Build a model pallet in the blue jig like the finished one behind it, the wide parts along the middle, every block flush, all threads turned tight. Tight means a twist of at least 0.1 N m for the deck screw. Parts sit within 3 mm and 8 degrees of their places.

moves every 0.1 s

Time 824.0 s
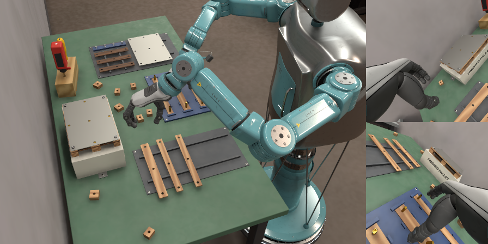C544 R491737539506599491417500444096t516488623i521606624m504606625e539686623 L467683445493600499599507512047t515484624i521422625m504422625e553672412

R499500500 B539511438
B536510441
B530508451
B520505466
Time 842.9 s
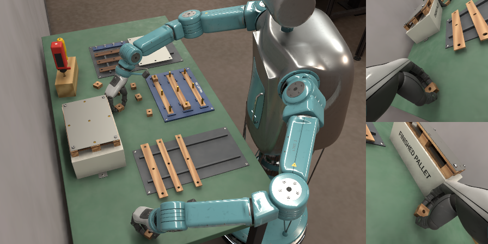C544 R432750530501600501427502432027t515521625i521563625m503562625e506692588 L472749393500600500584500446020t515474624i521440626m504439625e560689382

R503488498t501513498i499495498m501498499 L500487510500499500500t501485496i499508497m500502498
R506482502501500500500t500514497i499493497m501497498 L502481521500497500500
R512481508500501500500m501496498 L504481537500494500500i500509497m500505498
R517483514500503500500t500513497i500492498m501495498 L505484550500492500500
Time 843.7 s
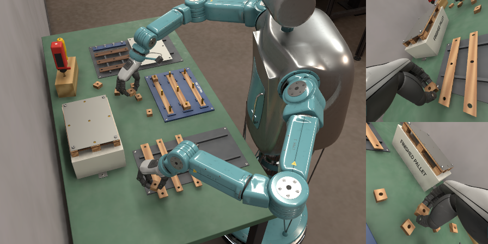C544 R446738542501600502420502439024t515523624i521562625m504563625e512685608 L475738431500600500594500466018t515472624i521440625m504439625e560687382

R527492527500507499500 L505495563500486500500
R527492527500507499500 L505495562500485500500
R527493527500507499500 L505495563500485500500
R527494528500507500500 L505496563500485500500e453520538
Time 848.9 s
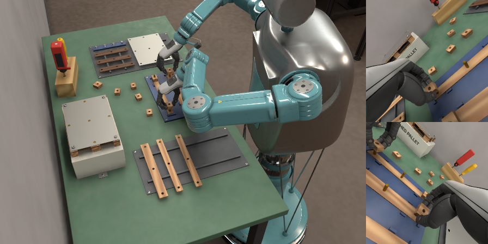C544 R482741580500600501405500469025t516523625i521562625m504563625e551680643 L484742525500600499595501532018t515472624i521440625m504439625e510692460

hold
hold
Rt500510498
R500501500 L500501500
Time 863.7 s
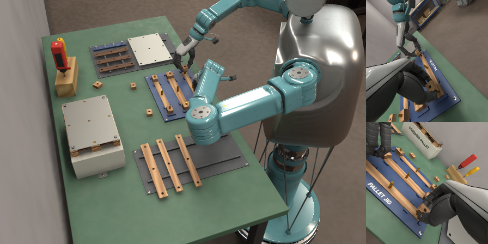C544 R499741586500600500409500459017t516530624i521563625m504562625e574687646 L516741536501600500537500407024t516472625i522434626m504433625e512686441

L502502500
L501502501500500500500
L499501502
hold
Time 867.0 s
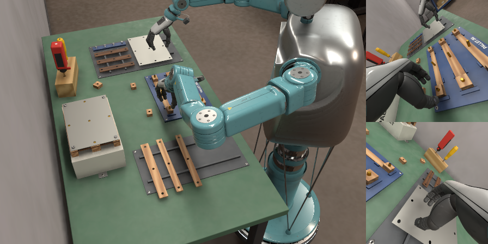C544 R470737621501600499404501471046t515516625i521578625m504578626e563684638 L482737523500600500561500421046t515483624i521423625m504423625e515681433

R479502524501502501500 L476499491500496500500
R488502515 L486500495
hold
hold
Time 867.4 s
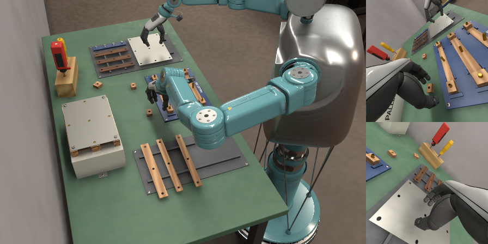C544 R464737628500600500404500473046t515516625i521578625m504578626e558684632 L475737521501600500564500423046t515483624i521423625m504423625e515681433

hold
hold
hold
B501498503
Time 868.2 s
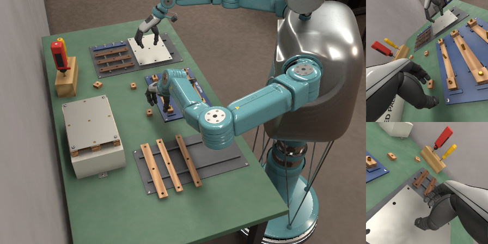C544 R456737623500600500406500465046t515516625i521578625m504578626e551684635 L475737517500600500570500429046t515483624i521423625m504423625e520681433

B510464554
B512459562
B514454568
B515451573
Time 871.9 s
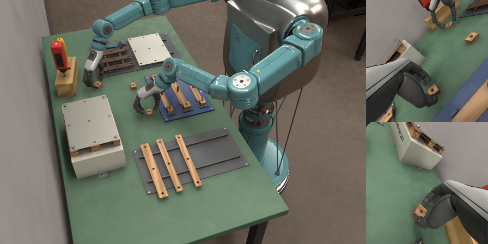C544 R406747566500600500447500415038t515521625i521574625m504574626e472689632 L464747524500600500599500517034t515478624i521429625m504429625e545689482

R501512500500501500500t500506500i500495500m500495500 L500513498t500497500i500504500m500505500
R500506500t500505500i500495500m500495500 L499506499t500497500i500504500m500505500
Rt500505500i500495500m500495500 L500502500t500497500i500504500m500505500
R500501500t500505500i500495500m500495500 Lt500497500i500504500m500505500
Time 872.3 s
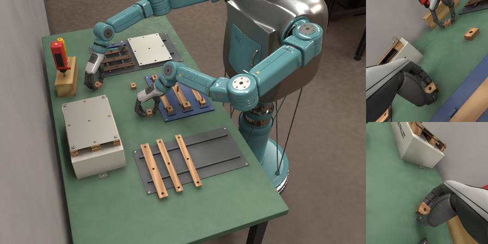C544 R406750566500600500447500415027t515526625i521569625m504568626e472691632 L464750523500600500599500517026t515475624i521433625m504435625e545691482

Rt500501500i500495500m500494500 Lt500497500i500504500m500505500
Rt500504498i500498499m500499499 Lt500497500i500504500m500505500
Rt500510497i500496499m500498499 Lt500497500i500504500m500505500
R500500500t501516495i500494498m500498498 Lt500501500i500504500m500500499
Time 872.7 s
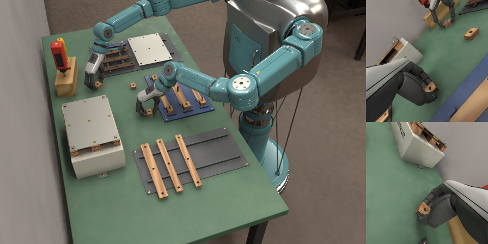C544 R406750566500600500447500415025t515527624i521567625m504567626e472691632 L464750523500600500599500517020t516473624i521438625m504440626e545691482

R500497500t501514496i500493498m500496498 L500497500i500505500m500499499
R501492500t501513497i500492498 L500493499t500495499i500502499m500503499
R508485499500502500500 L504489497t501488498i500503498m500505499
R519480497500504500500 L509488494t501484496i500506497m500506498
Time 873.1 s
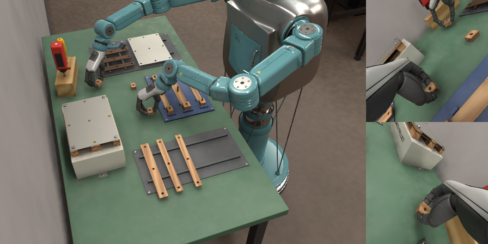C544 R408746566500600500445500416024t515528624i521567625m504568625e472689634 L465747522500600500599500517018t516472624i521439625m504440625e546690481

R535480496500507500500 L516488489t501486497
R547482494500509500500 L521489486i499508498m501506498e516491480
R556486493500511499500 L526491483e521491477
R559488492499513499500 L529492480
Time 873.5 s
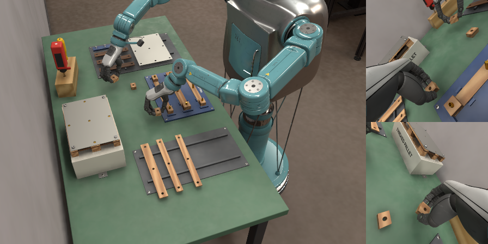C544 R428738564500600501434500425024t515528624i522567625m504568625e472685648 L474742516500600500599500517017t516472624i521439625m504440626e553687473

R561491492499515499500e501494510 L530492479
R561492491500515499500e500498501 L530492479
R560493491500515499500e498501492 L529493481
R560493491500516499500 L526494482
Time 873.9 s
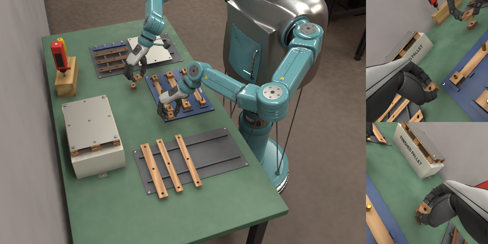C544 R454735560500600500419500441024t515528624i522567625m504568625e472684649 L487739508500600500599500517017t516472624i521439625m504440626e565685464

R560494492500516499500 L523496484
R560495492500514499500 L520496486
R558498492501512499500 L518498488
R554501493501511499500 L515498490
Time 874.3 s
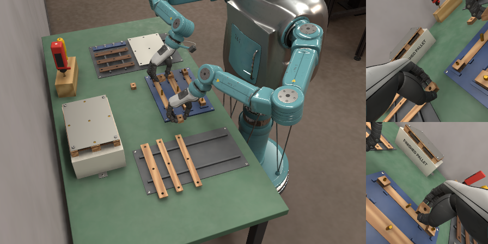C544 R478733557500600500409500459024t515528624i522567625m504568625e471687637 L495738502500600500599500517017t516472624i521439625m504440626e574684459

R546506494501509499500e503510462 L511499492
R536509495500506500500e503504469 L508499495
R522513497500504500500e502499479 L505499498
R511514498e501500489
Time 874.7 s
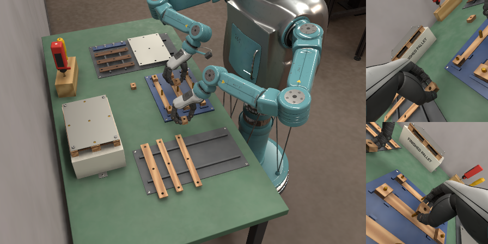C544 R491738555500600499406499467024t515528624i522567625m504568625e472690624 L498737500500600500599500517017t516472624i521439625m504440626e579683457

R503509499
R501504500
hold
R500500500
hold
R501500500
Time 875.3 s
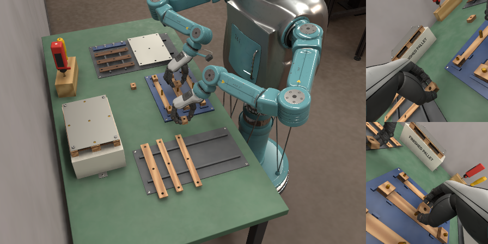C544 R492739555500600500406500466024t515528624i522567625m504568625e472690623 L498737500500600500599500517017t516472624i521439625m504440626e579683457

R501501500501499500500
R501502500
R501503500
R501504500
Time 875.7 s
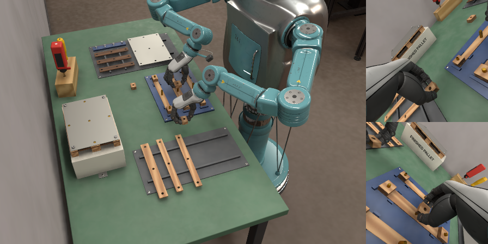C544 R492740555500600501406500466024t515528624i522567625m504568625e473690623 L498737500500600500599500517017t516472624i521439625m504440626e579683457

R500504500
R500503500
Li500506498m500507497
hold
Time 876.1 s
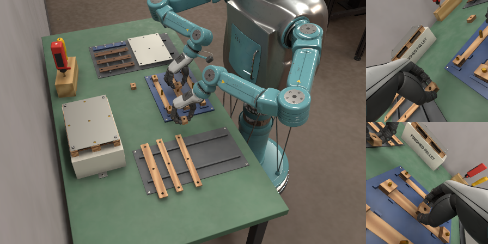C544 R492741555500600501406500466024t515528624i522567625m504568625e473691623 L498737500500600500599500517017t516472624i521439625m504440626e579683457

hold
R500506500
R500511500
R500513500
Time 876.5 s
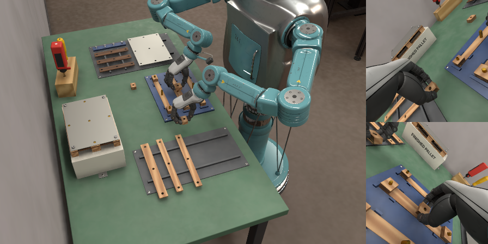C544 R492744555500600501406500466024t515528624i522567625m504568625e473692623 L498737500500600500599500517017t516472624i521439625m504441625e579683457

R500510500
R500506500
hold
hold
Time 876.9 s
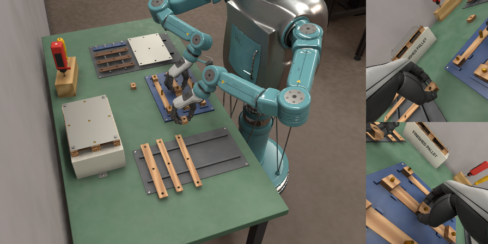C544 R492747555500600501406500466024t515528624i522567625m504568625e473694623 L498737500500600500599500517017t516472624i521439625m504441625e579683457

hold
R500501500t501506499i499496499m500498500
R500502500t500501500i500499500m500499500
R500502500t500499500i500501500m500501500
Rt500499500i500502500m500502500 L499499500
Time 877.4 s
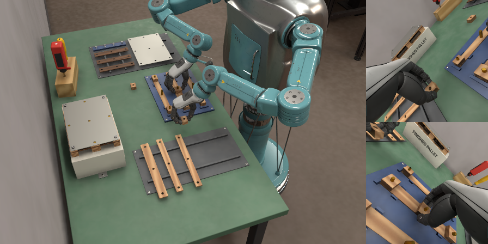C544 R492747555500600501406500466027t515526625i521568625m504569625e474694623 L498737500500600500599500517017t516472624i521439625m504441625e579683457

R500500500t500498500i500503500m500503500 L492491505
R499497500t500498500i500503500m500503500 L483484512500499500500e479491507
R497488503499498500500t500491500i500508500m500508500 L471486522500497500500e464492515
R494479507499495500500i500506500m500506500 L461492530500496500500e454498523
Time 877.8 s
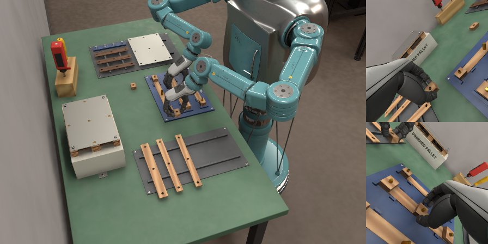C544 R492744556500600500407500464038t515521625i521575625m504575625e473693624 L489732506501600500598499520017t516472624i521439625m504441625e570681460

R485478515500487500500 L459496538499495500500t499487496e449501531
R477482523501480499500 L463498545499495501500e451503536
R474485528500476499500 L473500552500495501500e455502539
R475488527500474500500 L484501557500495500500
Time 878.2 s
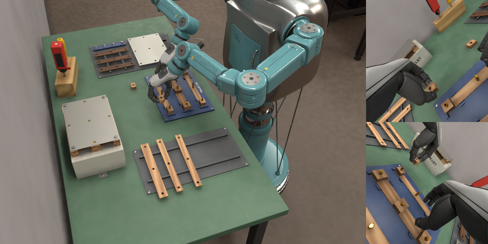C544 R482736566501600500421501438044t515517624i521577625m504577625e471684644 L475732526501600500596499527017t515472624i521439625m504440625e550682475

R476490526500474500500 L493501556500495501500
R476490526500475500500 L500504553500495501500
R477490524499478500500 L503509543
R479492521499482500500 L502514533500498500500
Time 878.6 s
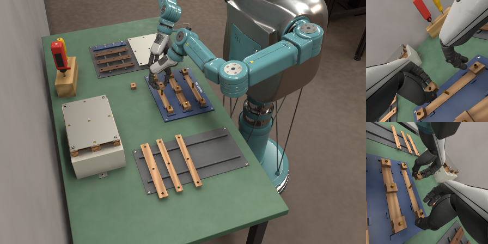C544 R472732576500600500446500416044t515517625i521577625m504577625e478677668 L475734547500600500595500532017t515472624i521439625m504441625e538684491

R483494516500487500500 L501517519e493507516
R488496512500492500500 L501516508
R494498506 L500509502
R498500502500499500500 L500504500
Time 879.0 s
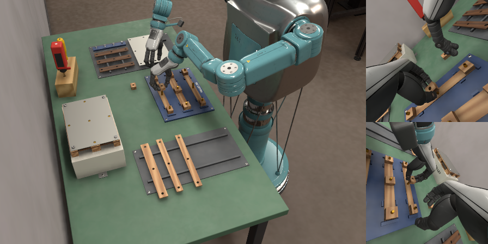C544 R468731580500600500455500411044t515517624i521577625m504577625e482675675 L475739551500600500594500533017t515472624i521439625m504441625e536687495

R500500500 L500501499500499500500
hold
L500500500500500500500
L500500500500501500500
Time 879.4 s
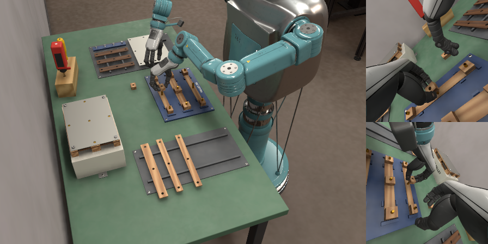C544 R468731580500600500455500411044t515517624i521577625m504577625e482675675 L475740550500600500594500533017t515472624i521439625m504441625e536687495

L500500498500505500500
L500501496500509500500
L499501497500507500500
L500502499
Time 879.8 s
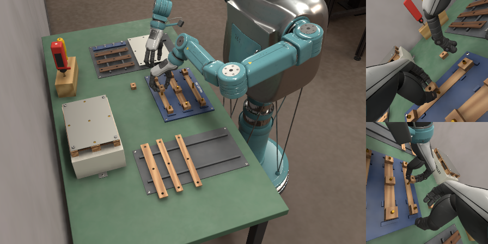C544 R468731580500600500455500411044t515517625i521577625m504577625e482675675 L475740549500600500597500525017t515472624i521439625m504441625e538687493

L500503500
L500505500
hold
hold
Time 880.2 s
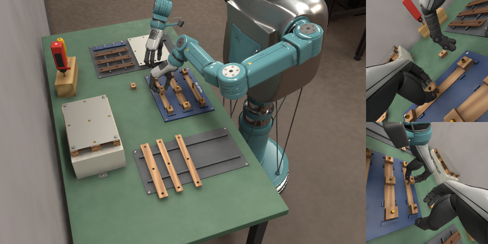C544 R468731580500600500455500411044t515517625i521577625m504577625e482675675 L475742549500600500597500525017t515472624i521439625m504441625e538688493

hold
L500506500
L500511500
L500513500
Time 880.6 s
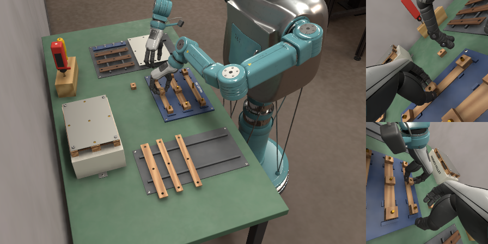C544 R468731580500600500455500411044t515517625i521577625m504577625e482675675 L475744549500600500597500525017t515472624i521439625m504441625e538689493

L500511500t501487497
L500507500
hold
hold
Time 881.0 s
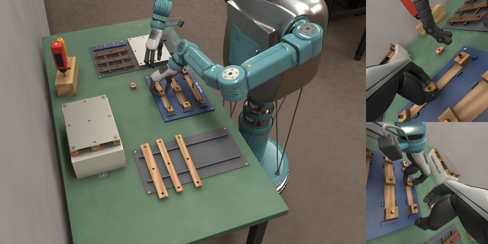C544 R468731580500600500455500411044t515517625i521577625m504577625e482675675 L475747549500600500597500525017t516472624i521439625m504441625e538691493

R494502499500498500500t500499500i500501500m500501500 L500501500t500490498i500504499m500506498
R488503498500496500500 L500502500t500497499i500501499m500502499
R483504498500494500500e497496495 Lt500501500i500499500m500499500
R481505498500492500500t500499500 Lt500501500i500499500m500498500
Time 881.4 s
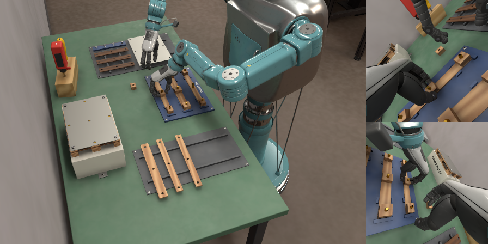C544 R463732580500600500461500408046t515516624i521577625m504578625e481675674 L475747549500600500597500525020t516474624i521438625m504440625e538691493

R479506497500490500500 Lt500502500i500498500m500498500
R479507497500489500500 L500497499t500502500i500497500m500498500
R481506497500490500500 L501486497t500505500i500493500m500493500e500489495
R483506497500491501500 L504476492t500507500i500490500m500488500
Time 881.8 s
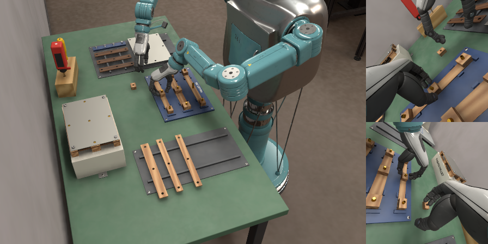C544 R455735578501600500476500403046t515516624i521577625m504578625e479675671 L475743548500600500597500525029t516477624i521433625m504435625e538690493

R486507498500493501500 L513477477t500504500
R489507499500495500500 L521484461
R494504499 L526490451e532491456
L528494449e538491456
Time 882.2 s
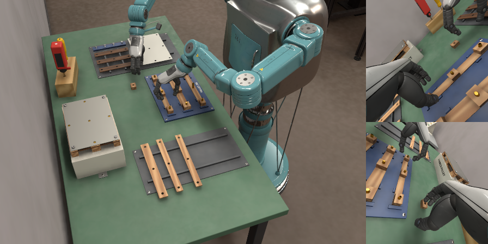C544 R451737578500600500482500402046t515516624i521577625m504578625e478676668 L484737532499600500597501525039t516480624i521427625m504426625e547685479

R500500500 L529498449e543494459
L528500449e547495462
L526501452e546495469
L523501457
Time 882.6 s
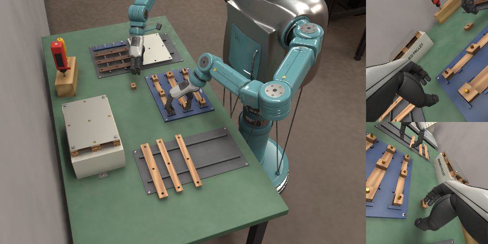C544 R451737578500600500481500402046t515516624i521577625m504578625e478676668 L496737511499600500597501525039t516480624i521427625m504426625e566683463

L519501465
L515502473
L509501485
hold
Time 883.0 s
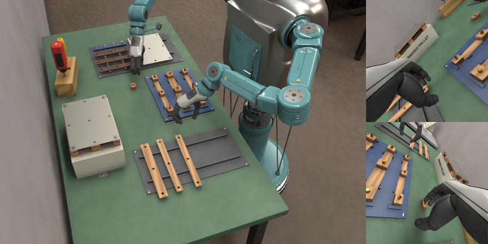C544 R451737578500600500481500402046t515516624i521577625m504578625e478676668 L501737501500600500597500525039t516480624i521427625m504426625e578682457

hold
L499500500
B500500501
B498494508
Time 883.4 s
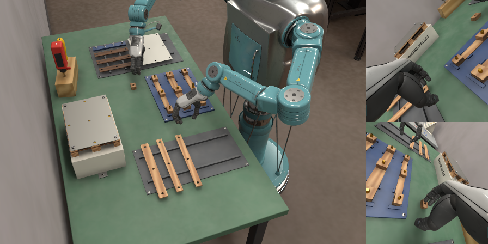C544 R451737578500600500482500402046t515516624i521577625m504578625e478676668 L501737501500600500597500525039t516480624i521427625m504426625e578682457

B496482522
B494468538
B492457552
B491449562
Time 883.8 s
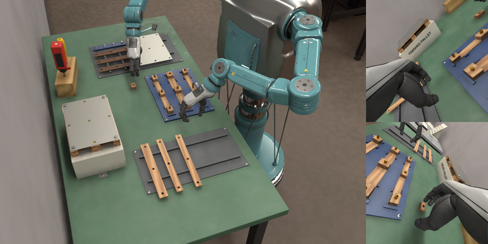C544 R448737575500600500494500400046t515516624i521577625m504578625e466676668 L508737505500600500593500537039t516480624i521427625m504426625e588682468

B491444568
B491443569
B491445567
B492450562
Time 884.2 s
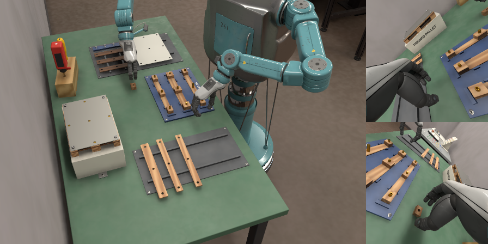C544 R445737569500600500515500401046t515516624i521577625m504578625e444676663 L518737514500600500583500556039t516480624i521427625m504426625e604682494

B493457553
B494468540
B496481524
R501500499 B498493509
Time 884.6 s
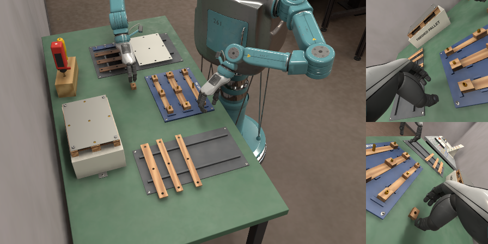C544 R444737566500600500525500403046t515516624i521577625m504578625e430676659 L522737518500600499577500564039t516480624i521427625m504426625e611682511

hold
hold
hold
hold
hold
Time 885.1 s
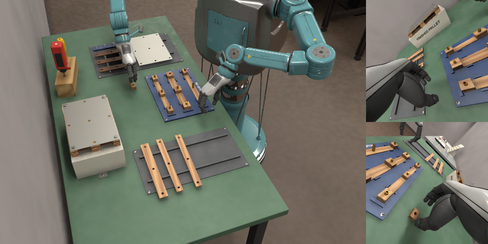C544 R444737566500600500525500403046t515516624i521577625m504578625e430676659 L522737518500600500577500564039t516480624i521427625m504426625e611682511

R500501500
R501509500
R501517499
R501519499
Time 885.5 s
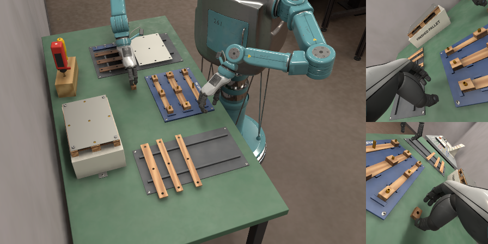C544 R444742565500600500525500403046t515516624i521577625m504578625e430678658 L522737518500600500577500564039t516480624i521427625m504426625e611682511

R501516500
R500510500
R500504500
hold
hold
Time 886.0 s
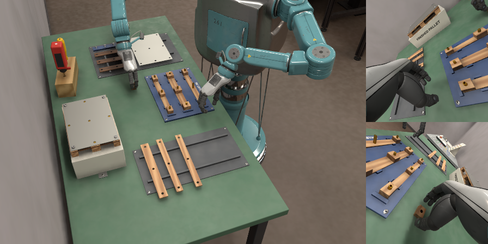C544 R445745565500600500525500403046t515516624i521577625m504578625e431680657 L522737518500600500577500564039t516480624i521427625m504426625e611682511

hold
R499507499t500503500i500497500m500497500
R499514498500499500500t500505500i500495500m500495500
R500513498t500505500i500495500m500495500
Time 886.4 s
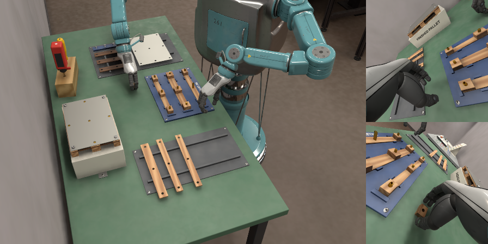C544 R444749565500600500526500403040t515519625i521574625m504574625e431681656 L522737518500600500577500564039t516480624i521427625m504426625e611682511

R500507499t500505500i500495500m500495500
Rt500504500i500495500m500495500
R500501500t500504500i500495500m500495500
Rt500505500i500495500m500495500
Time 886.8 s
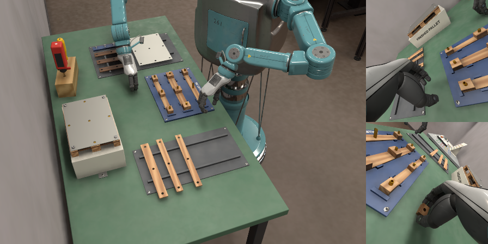C544 R444750565500600500526500403029t515524625i521568625m504568625e431682656 L522737518500600500577500564039t516480624i521427625m504426625e611682511

Rt500505500i500495500m500495500
Rt500502500i500495500m500495500
Rt500504499i500498499m500499499
R500497500t501509498i499496499m500498499
